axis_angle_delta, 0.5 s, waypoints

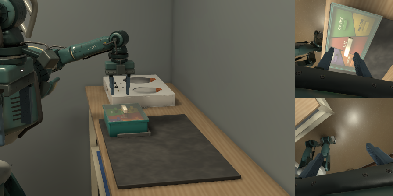R 291 -442 335, 0 0 -100, 0 -100 0, 110. L 290 503 161, 0 0 -100, 94 33 0, 50. Base. Camera 643 -1170 603, -14 95 -26, 99 15 0

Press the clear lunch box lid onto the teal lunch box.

right position: 0.0 0.0 0.0
left position: -1.7 0.0 2.7; rotation: -0.15 0.99 0.08 0.1
base: 0.0 0.0 0.0
